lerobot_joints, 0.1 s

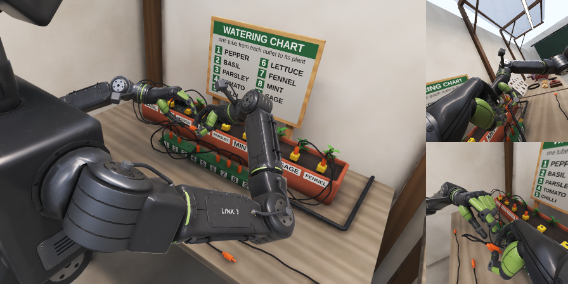R joints 57 28 -43 88 93 -77 14, 476 -20 204, -48 45 -75, 70 72 -1, 5, tips 18 28 106, 20 51 108, 6 45 62, -10 43 56, -22 42 51. L joints 40 39 -41 110 99 -33 -26, 471 6 242, 16 -75 -64, -38 55 -74, 22, tips 15 -21 125, 15 -73 125, 6 -43 75, -10 -40 66, -22 -39 59. Torso joints 414. Base. Camera -113 -468 664, 70 45 -56, 58 -81 8
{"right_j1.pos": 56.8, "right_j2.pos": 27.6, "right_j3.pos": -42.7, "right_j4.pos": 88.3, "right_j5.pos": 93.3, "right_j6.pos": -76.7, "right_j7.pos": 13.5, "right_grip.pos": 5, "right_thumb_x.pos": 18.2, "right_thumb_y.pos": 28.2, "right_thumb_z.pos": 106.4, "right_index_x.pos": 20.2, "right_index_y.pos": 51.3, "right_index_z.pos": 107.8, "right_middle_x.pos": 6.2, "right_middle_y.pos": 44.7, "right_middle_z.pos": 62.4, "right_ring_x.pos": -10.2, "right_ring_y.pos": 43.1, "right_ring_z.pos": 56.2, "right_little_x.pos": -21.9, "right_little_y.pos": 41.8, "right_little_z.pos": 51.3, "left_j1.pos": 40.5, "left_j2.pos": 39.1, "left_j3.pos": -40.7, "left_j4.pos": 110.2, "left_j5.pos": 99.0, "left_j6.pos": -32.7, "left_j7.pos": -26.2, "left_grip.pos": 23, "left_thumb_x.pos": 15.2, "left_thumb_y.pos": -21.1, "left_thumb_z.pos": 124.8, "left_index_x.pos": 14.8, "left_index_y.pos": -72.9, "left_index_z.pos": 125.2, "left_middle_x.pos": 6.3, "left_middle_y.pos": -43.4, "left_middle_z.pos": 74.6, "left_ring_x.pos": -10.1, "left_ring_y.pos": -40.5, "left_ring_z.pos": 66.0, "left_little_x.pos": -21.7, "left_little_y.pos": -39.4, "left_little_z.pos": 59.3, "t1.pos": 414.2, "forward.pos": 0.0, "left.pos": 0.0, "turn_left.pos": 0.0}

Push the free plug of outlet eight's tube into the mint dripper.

{"right_j1.pos": 56.4, "right_j2.pos": 28.2, "right_j3.pos": -42.5, "right_j4.pos": 90.1, "right_j5.pos": 93.2, "right_j6.pos": -76.5, "right_j7.pos": 14.5, "right_grip.pos": 0, "right_thumb_x.pos": 17.1, "right_thumb_y.pos": 30.7, "right_thumb_z.pos": 104.5, "right_index_x.pos": 20.9, "right_index_y.pos": 42.6, "right_index_z.pos": 101.6, "right_middle_x.pos": 6.2, "right_middle_y.pos": 44.8, "right_middle_z.pos": 62.3, "right_ring_x.pos": -10.6, "right_ring_y.pos": 42.6, "right_ring_z.pos": 55.8, "right_little_x.pos": -21.3, "right_little_y.pos": 41.4, "right_little_z.pos": 51.5, "left_j1.pos": 40.3, "left_j2.pos": 39.8, "left_j3.pos": -40.8, "left_j4.pos": 111.6, "left_j5.pos": 98.2, "left_j6.pos": -32.2, "left_j7.pos": -25.1, "left_grip.pos": 23, "left_thumb_x.pos": 15.3, "left_thumb_y.pos": -21.2, "left_thumb_z.pos": 124.8, "left_index_x.pos": 14.6, "left_index_y.pos": -72.9, "left_index_z.pos": 125.1, "left_middle_x.pos": 7.0, "left_middle_y.pos": -43.5, "left_middle_z.pos": 74.4, "left_ring_x.pos": -10.1, "left_ring_y.pos": -40.6, "left_ring_z.pos": 66.1, "left_little_x.pos": -21.5, "left_little_y.pos": -39.5, "left_little_z.pos": 59.2, "t1.pos": 414.1, "forward.pos": 13.4, "left.pos": -0.9, "turn_left.pos": 0.0}
